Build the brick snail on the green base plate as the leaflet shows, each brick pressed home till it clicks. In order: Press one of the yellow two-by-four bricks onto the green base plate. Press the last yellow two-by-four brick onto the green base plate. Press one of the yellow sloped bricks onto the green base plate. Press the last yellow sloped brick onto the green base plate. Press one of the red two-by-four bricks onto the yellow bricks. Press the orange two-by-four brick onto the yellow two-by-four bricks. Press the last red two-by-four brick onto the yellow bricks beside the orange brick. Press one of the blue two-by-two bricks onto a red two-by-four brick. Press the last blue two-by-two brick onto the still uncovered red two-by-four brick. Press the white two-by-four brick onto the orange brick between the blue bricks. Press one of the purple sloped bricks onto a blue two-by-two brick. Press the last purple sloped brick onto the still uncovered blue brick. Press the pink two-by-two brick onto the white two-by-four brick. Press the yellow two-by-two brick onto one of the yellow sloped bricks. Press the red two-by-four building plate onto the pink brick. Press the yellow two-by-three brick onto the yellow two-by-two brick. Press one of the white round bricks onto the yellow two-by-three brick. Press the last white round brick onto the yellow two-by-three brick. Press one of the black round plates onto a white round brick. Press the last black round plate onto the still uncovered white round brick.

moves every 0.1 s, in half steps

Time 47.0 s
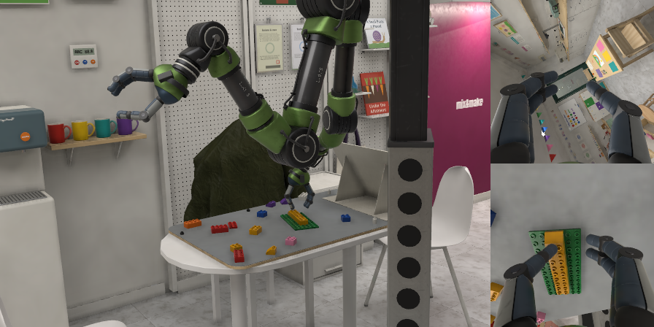C511 R551654797501600500596499527043t500468647i512529647m488528646e582559726 L433521551404529498527584453043t500530645i512471646m488471646e530556587

R502498499
R501496497t500500499i500501500m500501500
R493480485500498500500
R486464466500494500500
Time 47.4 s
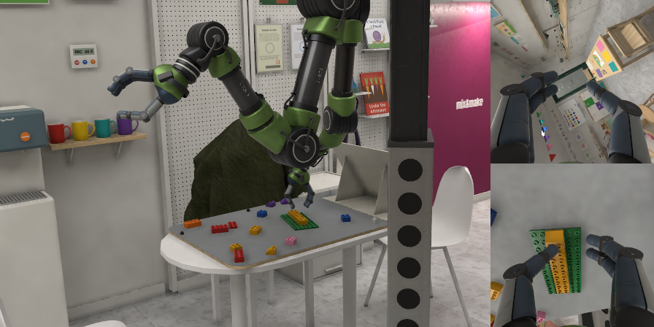C511 R550653796501600500596499527042t500470645i512529647m488529646e582559725 L433521551404529498527584453043t500530645i512471646m488471646e530556587

R471462436500484500500m500501500
R458468408500474500500
R447484389500466500500
R443496383498462501500
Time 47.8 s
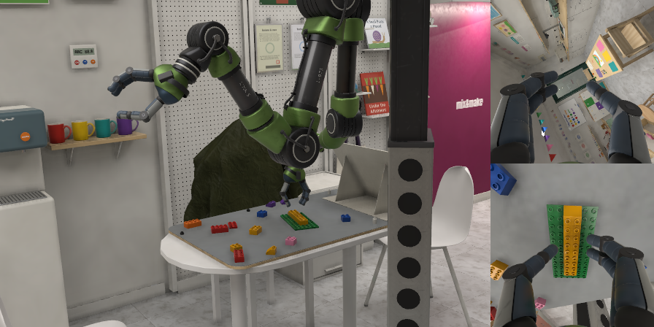C511 R544648783501600500592499538043t500469645i512529647m488529646e583561713 L433521551404529498527584453043t500530645i512471646m488471646e530556587

R443504378498462501500
R445508379499462503500
R447508378499460503500
R449508377499460503500
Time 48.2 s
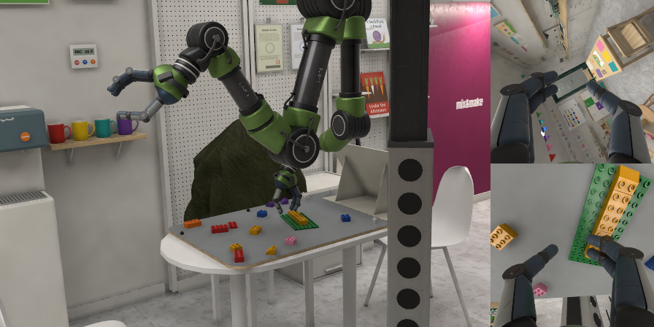C511 R535649764501600501582499558043t500469645i512529647m488529646e587561703 L433521551404529498527584453043t500530645i512471646m488471646e530556587

R452504375498460501500
R456502373498462501500
R459498371498462501500
R465496369497460502500
